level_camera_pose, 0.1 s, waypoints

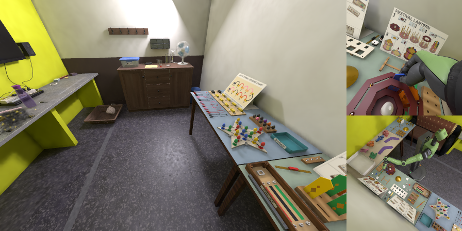R 691 478 -438, 0 98 19, 100 -2 9, 0, tips 16 39 124, 25 52 126, 7 54 125, -10 44 56. Base. Camera 1428, 0 58 82, 100 0 0
R673620141500598519600498509000t500500500i500500500m500500500r500500500 B500500500

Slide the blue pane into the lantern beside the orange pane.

R673620141501598519600497509000t501515494i497491496m499493497r500499500
